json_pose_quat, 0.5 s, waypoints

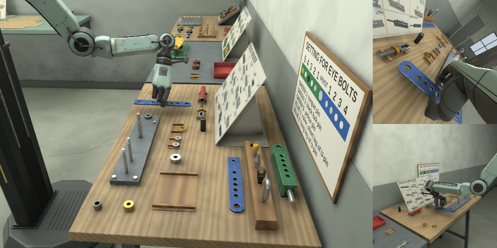R 604 -5 40, -18 0 -98, 4 -100 -1, 20, tips 24 28 130, 23 80 131, 8 54 76, -14 52 67. Base. Camera 741 -1181 626, -3 86 -50, 100 2 -1
{"arm": {"position": [0.604, -0.005, 0.040], "rotation": [0.003, -0.996, -0.019, 0.092], "gripper": 0.020, "thumb": [0.024, 0.028, 0.130], "index": [0.023, 0.080, 0.131], "middle": [0.008, 0.054, 0.076], "ring": [-0.014, 0.052, 0.067]}, "base": [0.000, 0.000, 0.000]}

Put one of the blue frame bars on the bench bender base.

{"arm": {"position": [0.579, -0.137, 0.120], "rotation": [-0.006, -0.948, -0.306, 0.087], "gripper": 0.005, "thumb": [0.024, 0.051, 0.120], "index": [0.027, 0.059, 0.119], "middle": [0.008, 0.053, 0.076], "ring": [-0.014, 0.052, 0.068]}}
